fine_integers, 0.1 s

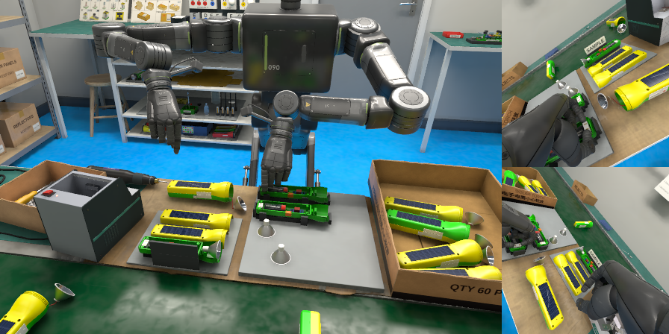R 461 -266 914, 0 0 -100, 90 43 0, 5, tips 15 33 125, 16 61 126, 7 44 74, -10 40 66, -21 39 60. L 433 -40 790, 0 -12 -99, -100 5 0, 6, tips 18 -31 107, 18 -61 108, 6 -44 64, -10 -41 57, -21 -41 52. Camera 1252 2 1322, -86 -9 -50, -10 99 1
46051,-26628,91447,-16792,-26529,-73,452,1492,3261,12469,1586,6057,12588,660,4369,7413,-971,3999,6610,-2089,3911,5982,43293,-3988,79018,21088,-22092,1287,630,1772,-3103,10675,1790,-6114,10808,638,-4352,6382,-970,-4091,5706,-2142,-4095,5160

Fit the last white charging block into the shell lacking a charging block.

46057,-26656,91431,-16801,-26525,-60,432,1484,3279,12466,1573,6087,12593,657,4373,7375,-975,4003,6559,-2063,3913,5999,43279,-4081,78991,20450,-21427,2446,0,1784,-3643,10368,1932,-5378,10442,638,-4453,6299,-971,-4188,5615,-2122,-4146,5103
